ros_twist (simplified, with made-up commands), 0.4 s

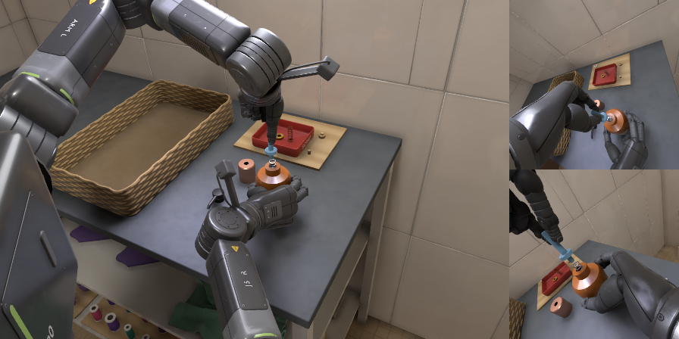R 420 319 893, 15 90 -42, 99 -16 0, 64, tips 16 8 124, 24 87 125, 6 88 125, -10 43 56, -22 42 51. L 423 321 1018, 0 0 -100, -22 -98 0, 0, tips 15 -37 124, 17 -57 126, 7 -45 63, -10 -42 56, -22 -42 51. Base. Camera 261 -326 1472, 15 77 -63, 97 -24 -7

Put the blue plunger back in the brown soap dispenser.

right_twist: {linear: {x: 0.000, y: 0.000, z: 0.000}, angular: {x: 0.00, y: 0.00, z: 0.00}}
right_gripper: {position: 0.049}
right_thumb: {thumb_x: 0.000, thumb_y: 0.000, thumb_z: 0.000}
right_index: {index_x: 0.000, index_y: 0.000, index_z: 0.000}
right_middle: {middle_x: 0.000, middle_y: 0.000, middle_z: 0.000}
right_ring: {ring_x: 0.000, ring_y: 0.000, ring_z: 0.000}
right_little: {little_x: 0.000, little_y: 0.000, little_z: 0.000}
left_twist: {linear: {x: 0.002, y: -0.001, z: -0.008}, angular: {x: 0.08, y: -0.01, z: 0.00}}
left_gripper: {position: 0.000}
left_thumb: {thumb_x: 0.003, thumb_y: 0.002, thumb_z: 0.000}
left_index: {index_x: 0.000, index_y: 0.000, index_z: 0.000}
left_middle: {middle_x: 0.000, middle_y: 0.000, middle_z: 0.000}
left_ring: {ring_x: 0.000, ring_y: 0.000, ring_z: 0.000}
left_little: {little_x: 0.000, little_y: 0.000, little_z: 0.000}
cmd_vel: {linear: {x: 0.000, y: 0.000}, angular: {z: 0.000}}
